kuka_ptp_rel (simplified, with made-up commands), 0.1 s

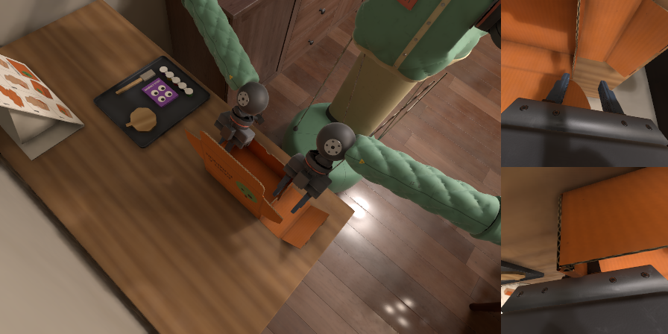R joints 77 48 -98 118 40 -71 82, 751 -174 25, 54 -2 -84, 3 100 0, 9. L joints 79 40 -92 118 44 -80 81, 763 77 113, 57 -1 -82, 4 100 1, 55. Torso joints 622. Base. Camera 1078 120 866, -38 -21 -90, -67 74 11

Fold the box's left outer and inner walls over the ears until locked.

R: GRIP(0.3)
L: PTP_REL {A1 -0.36, A2 -0.76, A3 0.08, A4 -0.33, A5 -0.29, A6 -0.15, A7 0.44}
L: GRIP(64.6)
